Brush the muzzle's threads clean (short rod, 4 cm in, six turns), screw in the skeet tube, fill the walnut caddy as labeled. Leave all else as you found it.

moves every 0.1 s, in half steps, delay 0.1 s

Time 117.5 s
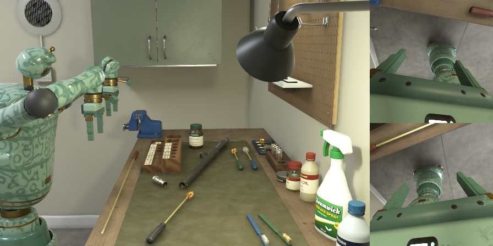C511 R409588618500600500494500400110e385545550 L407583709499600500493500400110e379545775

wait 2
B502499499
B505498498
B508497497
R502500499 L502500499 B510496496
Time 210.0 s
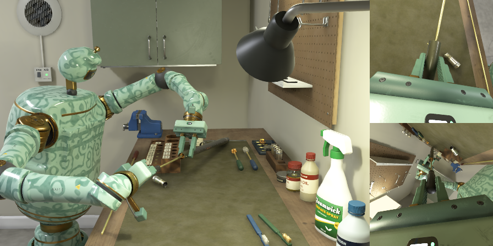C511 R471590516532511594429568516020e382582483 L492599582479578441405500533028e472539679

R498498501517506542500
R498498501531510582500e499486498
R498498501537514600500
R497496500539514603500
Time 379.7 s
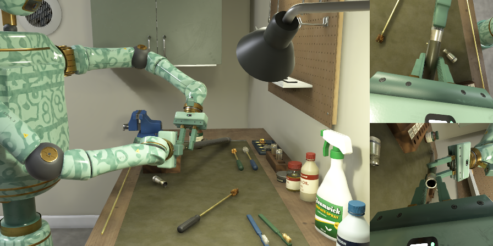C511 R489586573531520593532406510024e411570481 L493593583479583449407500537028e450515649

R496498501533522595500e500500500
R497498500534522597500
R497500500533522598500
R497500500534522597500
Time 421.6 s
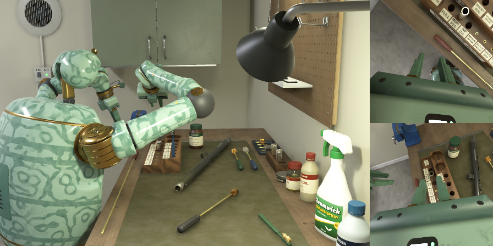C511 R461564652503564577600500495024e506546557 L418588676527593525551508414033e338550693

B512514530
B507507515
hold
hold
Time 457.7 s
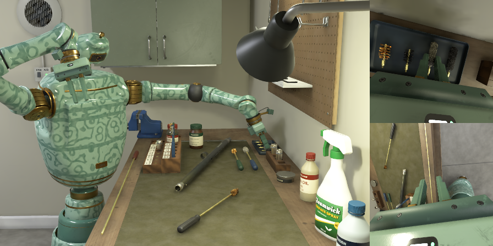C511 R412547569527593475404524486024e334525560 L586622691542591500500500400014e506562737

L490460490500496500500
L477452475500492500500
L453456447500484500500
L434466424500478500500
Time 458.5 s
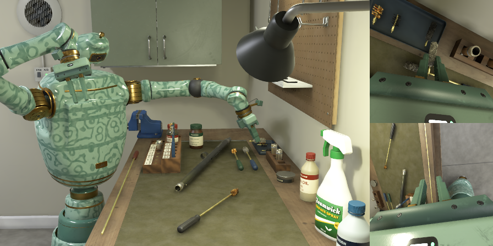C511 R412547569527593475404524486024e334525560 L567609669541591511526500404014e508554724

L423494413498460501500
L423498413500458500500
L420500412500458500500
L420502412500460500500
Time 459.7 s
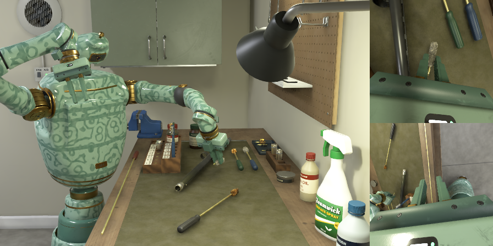C511 R412547569527593475404524486024e334525560 L523621618524590536582501443014e492560668

L500514500
L498504501499500498516
hold
hold
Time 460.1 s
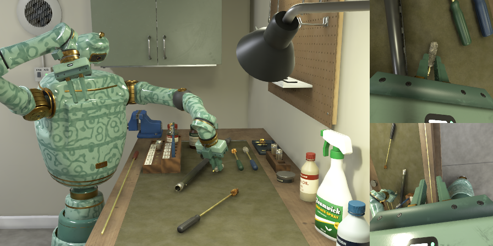C511 R412547569527593475404524486024e334525560 L523623618525590535582500443030e492561669

hold
hold
hold
L499488498
L498478497
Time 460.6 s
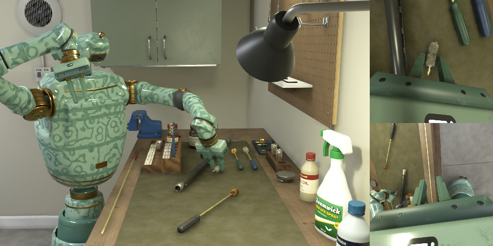C511 R412547569527593475404524486024e334525560 L523622618525590535582499443030e492560669

L496466498
L496458505498500501505
L513462538494502505500
L529472573492504506500
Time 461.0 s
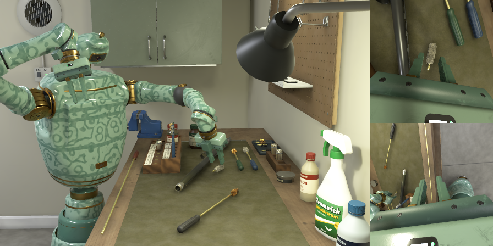C511 R411548568527593475404524486024e334525560 L524614620524591533582499442035e495555673

L539476596491508504500
L542478601492514499500
L543478602492520496500
L545478601492522493500
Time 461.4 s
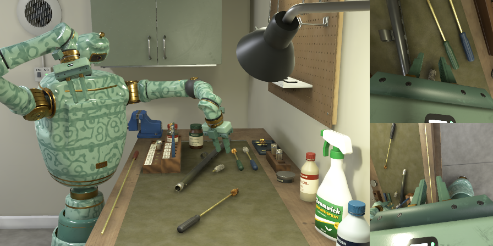C511 R412547569527593475404524486024e334525560 L533609641528593524575495434035e506551700

L546480603490520493500
L545480601485518496500
L543480595479512505500
L539480586472504516500
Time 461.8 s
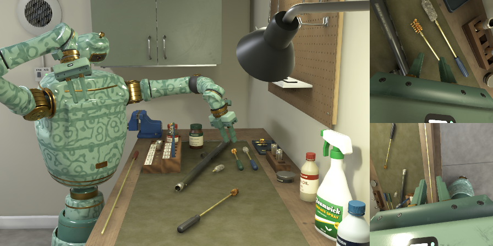C511 R412547569527593475404524486024e334525560 L543604665530595506566483427035e507551729

L523486548465496531500
L506492501463492540500
L486500451463490545500
L468504419465490546500
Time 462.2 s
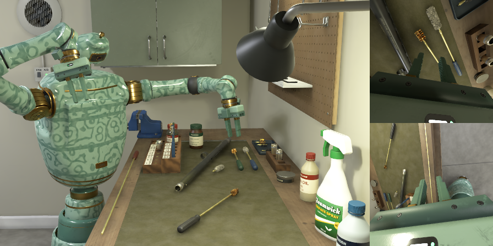C511 R412547569527593475404524486024e334525560 L543603662502598480575485436035e506555737

L457508402467490547500
L455510396467490547500
L455512392471494541500
L453512390473496535500
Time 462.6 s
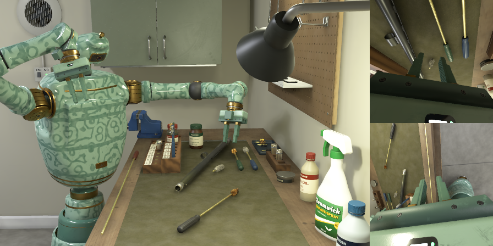C511 R412547569527593475404524486024e334525560 L534605640473587458581497442035e508561725

L459514404479498525500
L466514423485498516500
L481508457
L492502486497500502500
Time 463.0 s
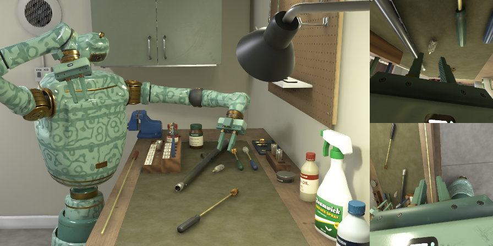C511 R412547569527593475404524486024e334525560 L529607626465579450582500443035e508566715

hold
hold
hold
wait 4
L486524481
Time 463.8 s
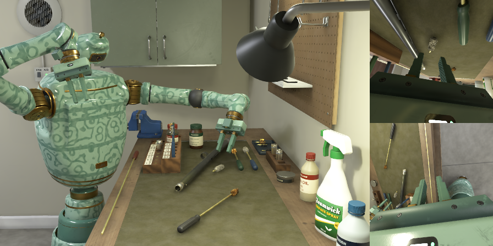C511 R412547569527593475404524486024e334525560 L529607626465579449582500443035e508567715

L471550461
L469558458500502500500
L475552463
L481540474
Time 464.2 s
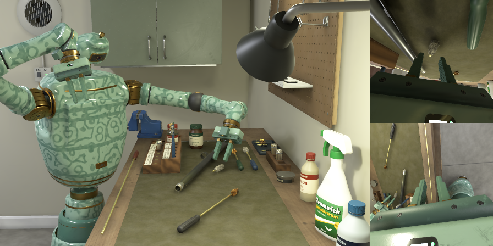C511 R412547569527593475404524486024e334525560 L523619618464579450582500442035e507572709

L486526485
L493514490
L495506494
hold
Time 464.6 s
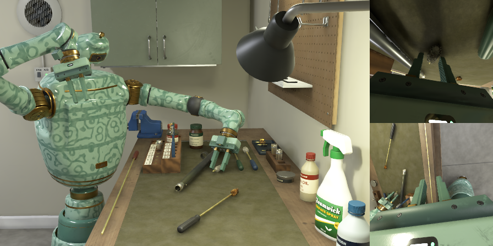C511 R412547569527593475404524486024e334525560 L521623615464579450582500442035e506575707

L498500501
L498500501499500498465
hold
hold
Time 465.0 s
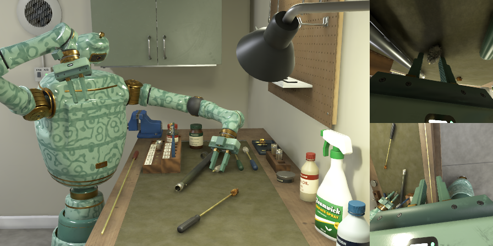C511 R412547569527593475404524486024e334525560 L521623615465579449582499443017e506575707

hold
hold
hold
L500490500
L501476502502500499500
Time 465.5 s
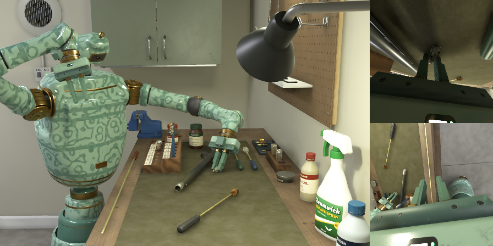C511 R412547569527593475404524486024e334525560 L521622615465579449582500442014e506575707

L498458507502502496500
L494442515506504491500
L487424532511508484500
L479412545516512478500
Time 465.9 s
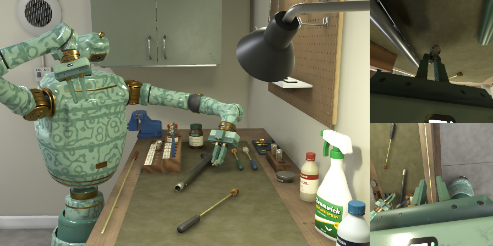C511 R412547569527593475404524486024e334525560 L520613618468582453581497441014e508567711

L473410557519516471500
L466412562522518469500
L459414565524522465500
L453418565526524461500
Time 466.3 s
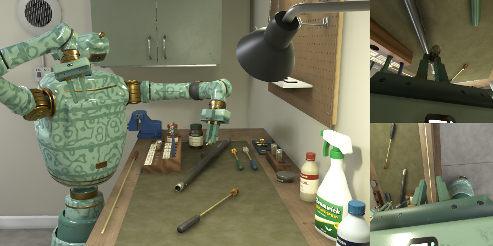C511 R412547569527593475404524486024e334525560 L514594630483593468571489431014e508552718

L448424561531524457500
L440430557532524456500
L430444547534522455500
L421458538534520455500
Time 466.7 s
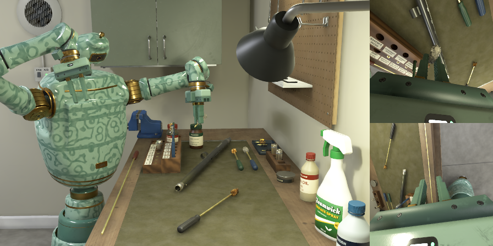C511 R412547569527593475404524486024e334525560 L501577643514599492551486415014e505535718

L411478521534516455500
L405502503533514453500
L409528485528512454500
L419546471525510457500
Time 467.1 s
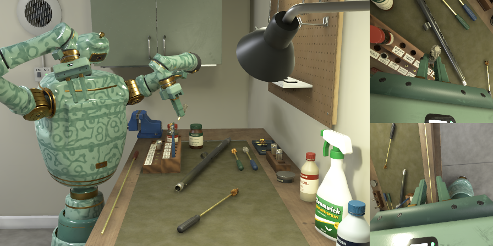C511 R412547569527593475404524486024e334525560 L482577644547587511538492408014e496521698

L429560461521510462500e429498354
L435566453518510467500e421520360
L446574451516510471500e413526376
L455578453514510475500e411534394
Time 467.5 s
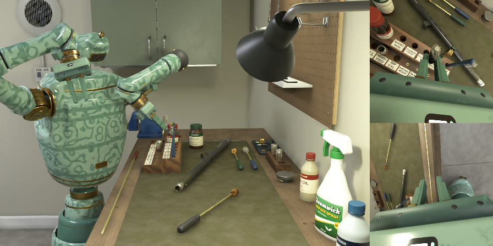C511 R412547569527593475404524486024e334524560 L469590636567571519531497405014e479522668

L471576467510508483500
L488566484504504492500
L496540495
L498514501500502500500
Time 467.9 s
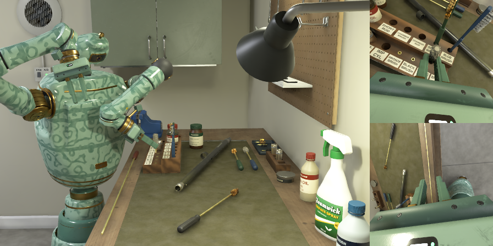C511 R412547569527593475404524486024e334525560 L464605630576561521527500404014e470531656

hold
hold
L502508506
L504518509
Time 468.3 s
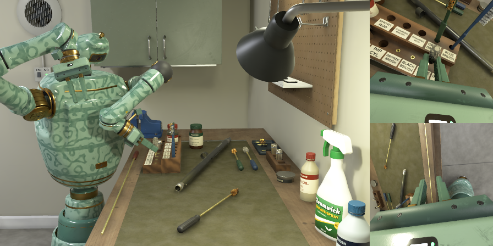C511 R412547569527593475404524486024e334525560 L464606630576562520526500403014e471531656

L503522508
L501522504
L501514502
L504506499
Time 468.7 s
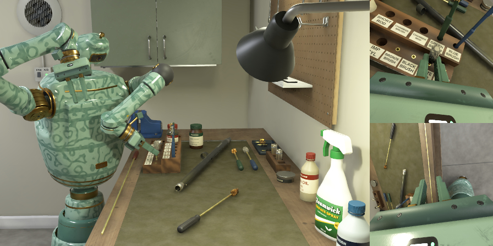C511 R412547569527593475404524486024e334525560 L464610631576562520526500403014e471534655

L503500500
L501500504
hold
L498500504
